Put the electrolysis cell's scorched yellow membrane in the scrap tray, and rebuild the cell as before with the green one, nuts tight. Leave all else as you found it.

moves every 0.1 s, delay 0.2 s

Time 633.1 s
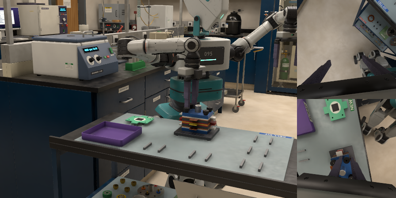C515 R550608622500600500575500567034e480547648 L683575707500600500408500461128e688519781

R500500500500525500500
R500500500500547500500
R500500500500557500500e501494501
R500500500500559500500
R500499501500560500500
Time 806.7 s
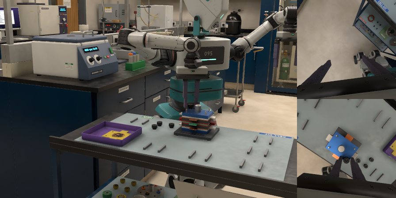C515 R550608622500600500401500486033e480538651 L683575707500600500408500461128e688519781

R500499500500443500500
R500500500500443500500
R500500500500443500500e500503499
R500500500500443500500
R500500500499443500500
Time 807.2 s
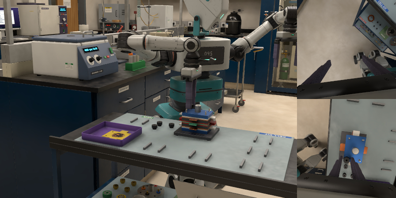C515 R550608622500600500465500406033e480541650 L683575707500600500408500461128e688519781

R500501500499444500500
R500500500500444500500e501502499
R500500500500443501500
R500499500500443500500
R500500500500443500500
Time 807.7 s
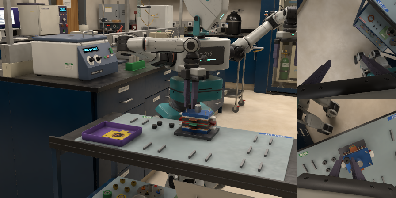C515 R550608622501600500565500424033e480544649 L683575707500600500408500461128e688519781

R500500500500443500500e500503499
R500500500499443500500
R500500500499443500500
R500501500500443501500e501502499
R500500500500444501500
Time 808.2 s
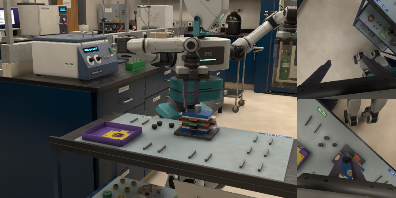C515 R550608622501600500598499522033e479546649 L683575707500600500408500461128e688519781

R500499500500456500481
R500500500500479500500
hold
R500500500
R500500500500500500500
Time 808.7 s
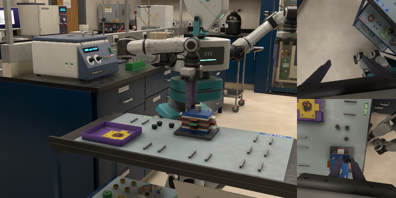C515 R550608622500600500550500587033e480548648 L683575707500600500408500461128e688519781

hold
hold
hold
R500500500500524500500
R500500500500548500500e498495502
R500500500500556500500
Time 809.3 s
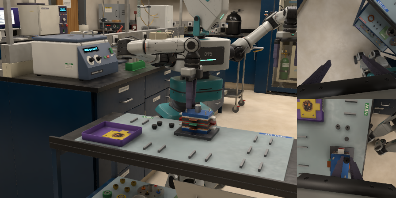C515 R550608621500600500554500584024e480548648 L683575707500600500408500461128e688519781

R500500500500556500500
R500500500500557500500e501495501
R500500500500557500500
R500500500500557500500
R500500500500557500500e501495501
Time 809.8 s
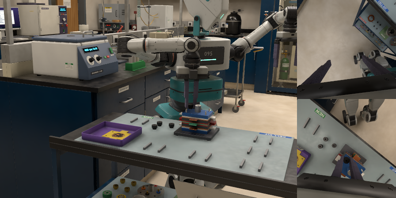C515 R550608622500600500600500495024e480545649 L683575707500600500408500461128e688519781

R500500500500557500500
R499500500500557500500
R499500500500557499500e499495502
R499500500500557499500
R499500500500557500500
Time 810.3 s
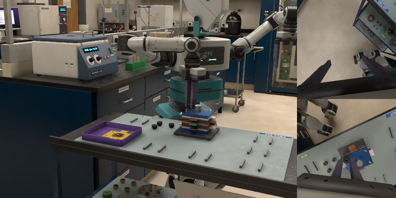C515 R550608621500600500543500410024e480543649 L683575707500600500408500461128e688519781

R499500500500557500500e501494502
R499500500500557500500
R499500500500557500500
R499500500500557500500e500494502
R499500500500557500500
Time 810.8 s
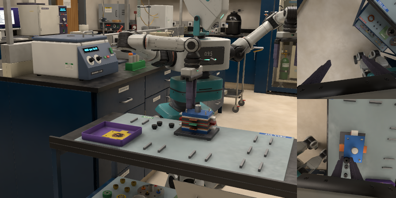C515 R550608621500600500441500419024e480540650 L683575707500600500408500461128e688519781

R500500501500556500500
R500500501500556499500e500494503
R500500501500557499500
R500500501500557500500
R500500501500557500500e501494502
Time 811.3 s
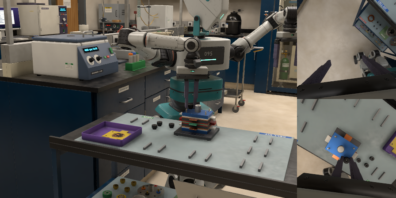C515 R550608621500600500401500513024e481537651 L683575707500600500408500461128e688519781

R500500501500557499500
R500500500500557499500e501492503
R500500500500557499500
R500500500500557499500
R500500500500553500510e503488505
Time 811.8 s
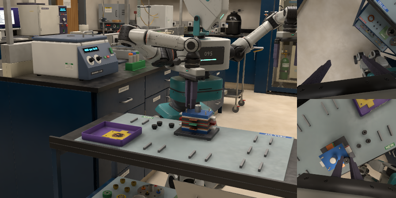C515 R550608621500600500465500594024e482534652 L683575707500600500408500461128e688519781

R500500500500533500500
hold
hold
R500500500500496500500
R500500500500476500500
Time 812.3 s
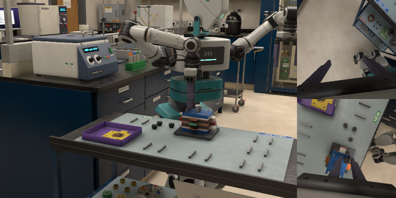C515 R550608621500600500525500597034e483530654 L683575707500600500408500461128e688519781

R500500500500455500500e498505498
R500500500500445500500
R500500500500443500500
R500500500500443500500
R500500500499443500500e498505499
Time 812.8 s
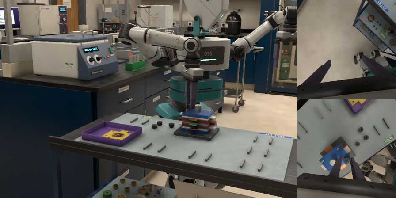C515 R550608622500600500459500591034e482532653 L683575707500600500408500461128e688519781

R500501500499443500500
R500500500500444500500
R500500500500444500500
R500500500500443500500e499506498
R500500500500443500500
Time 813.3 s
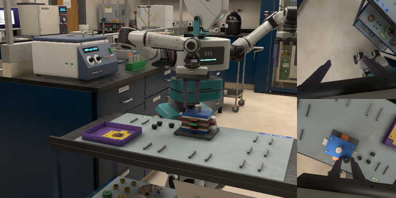C515 R550608622500600500400500508034e481536652 L683575707500600500408500461128e688519781

R500500500500443500500e499504499
R500500500500443500500
R500500500500443500500
R500501500500443500500e499506498
R500500500500443500500
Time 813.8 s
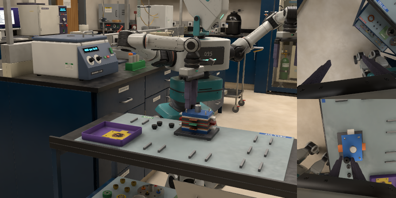C515 R550608622500600500446500416034e480539651 L683575707500600500408500461128e688519781

R500500500499444500500
R500500500500444500500e498503500
R500500500500443500500
R500500500500443500500
R500500500500443501500e500503499
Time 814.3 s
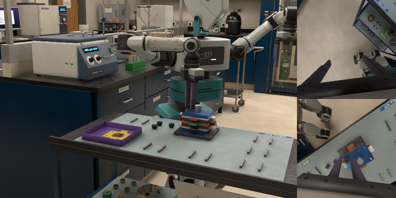C515 R550608622500600500548500412034e480542650 L683575707500600500408500461128e688519781

R500500500500443500500
R500500500500443500500
R500500500500443500500e500503499
R500500500499443500500
R500500500499443500500
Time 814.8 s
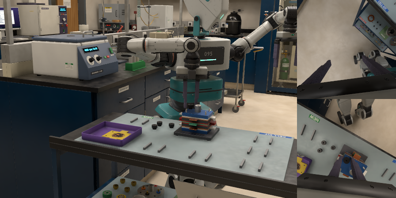C515 R550608622500600500600500501034e480545649 L683575707500600500408500461128e688519781

R500500500500444501500e500502499
R500500500500448501480
R500500500500467500500
R500501500500488500500
R500500500
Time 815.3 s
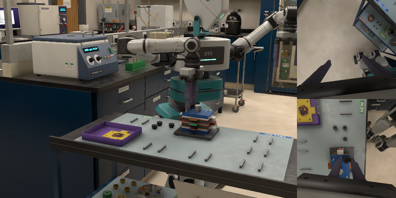C515 R550608622500600500553500585033e480546648 L683575707500600500408500461128e688519781

hold
hold
R500500500500524500500
R500500500500548500500
R500500500500556500500e500493502
R500500500500557500500
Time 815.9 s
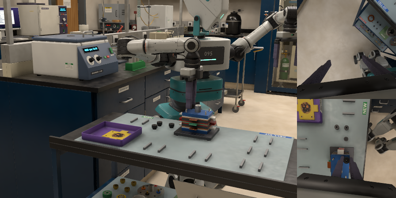C515 R550608622500600500561500579023e480547648 L683575707500600500408500461128e688519781

R500500500500557500500
R500500500500557500500
R500500500500557500500e499495502
R500500500500557499500
R499500500500557499500
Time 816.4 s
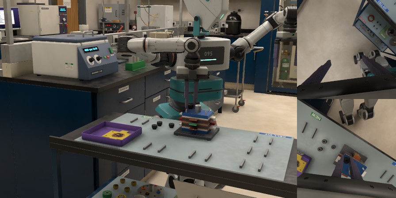C515 R550608622500600500599500484023e480545649 L683575707500600500408500461128e688519781

R499500500500557500500e501495501
R499500500500556500500
R499500500500556500500
R499500500500557500500e500494502
R499500500500557500500
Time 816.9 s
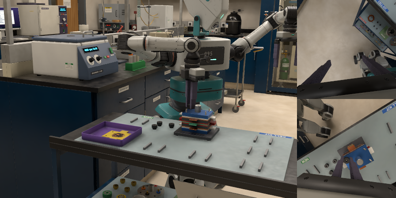C515 R550608621500600500534500406022e480542650 L683575707500600500408500461128e688519781

R499500500500557500500
R499500500500557499500e499494503
R499500501500557499500
R499500501500557500500
R499500501501557500500e502493502
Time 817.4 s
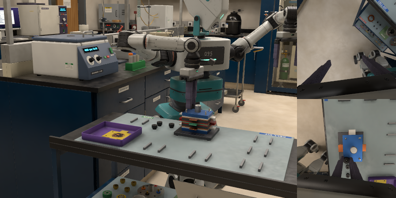C515 R550608621500600500433500426022e480539651 L683575707500600500408500461128e688519781

R500500501501557500500
R500500501501557500500
R500501501501557500500
R500501501501557499500e501492503
R500501501500557499500
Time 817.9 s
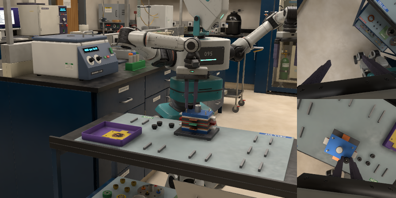C515 R550608621500600499403500524022e481536652 L683575707500600500408500461128e688519781

R500501501500557499500
R500501501500556499500
R500501500500556499500e502492503
R500501500500553499511
R500501500500534500500
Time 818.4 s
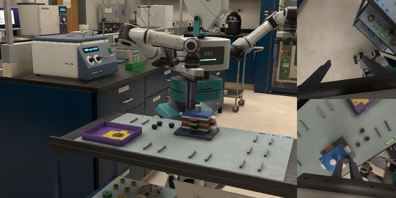C515 R550608621500600500465500594022e482532653 L683575707500600500408500461128e688519781

hold
hold
R500500500
hold
R500499500500496499500
